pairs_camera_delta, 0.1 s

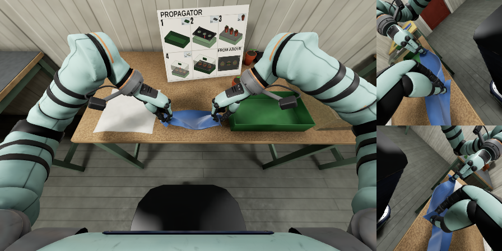R 97 -20 379, 0 60 80, -100 0 0, 0, tips 13 36 103, 14 49 104, 5 38 53. L -80 -19 379, 1 60 80, -100 0 0, 0, tips 14 -45 103, 13 -56 105, 5 -39 54. Base. Head 0 50. Camera 495, 0 -49 -87

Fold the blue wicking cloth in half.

R: position x=+0 y=-2 z=-50 rotation rx=-2.6 ry=+0.0 rz=+0.0 thumb thumb_x=+1 thumb_y=+8 thumb_z=-3 index index_x=+1 index_y=-9 index_z=-4 middle middle_x=+0 middle_y=+0 middle_z=+0 | L: position x=-1 y=-1 z=-51 rotation rx=-3.1 ry=+0.0 rz=+0.0 thumb thumb_x=+1 thumb_y=-9 thumb_z=-4 index index_x=+2 index_y=+11 index_z=-3 middle middle_x=+0 middle_y=+0 middle_z=-1 | base forward=+0 left=+0 turn_left=+0.0
